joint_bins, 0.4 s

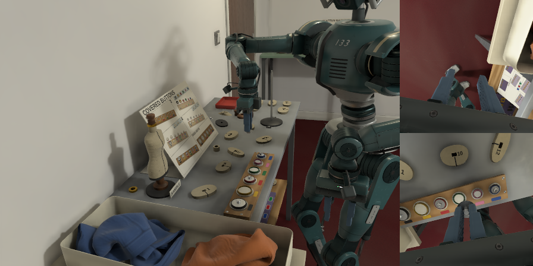R joints 92 22 -97 105 -90 84 -60, 405 -37 182, 0 -1 -100, -62 -79 0, 11. L joints 82 87 -102 114 -98 72 -103, 341 419 103, 0 -1 -100, 76 -65 0, 40. Torso joints 480. Base. Camera 796 1008 661, -18 -90 -40, -97 23 -8

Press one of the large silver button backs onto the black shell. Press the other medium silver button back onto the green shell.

128 129 129 129 128 127 128 1 128 127 128 129 126 129 130 92 128 130 132 146
